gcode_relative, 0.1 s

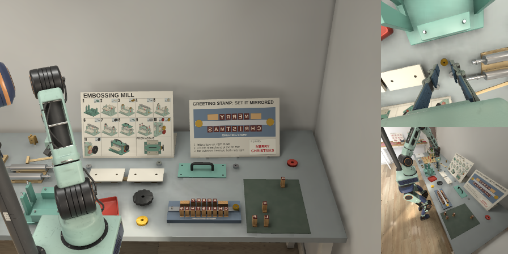R 453 207 864, 0 -1 -100, -5 100 -1, 34. Base. Camera -854 -426 2015, 81 7 -58, 5 -100 -4

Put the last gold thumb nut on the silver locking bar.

G91 G1 X0.3 Y0.2 Z-0.9 A0.0 B0.0 C0.0 S34.8
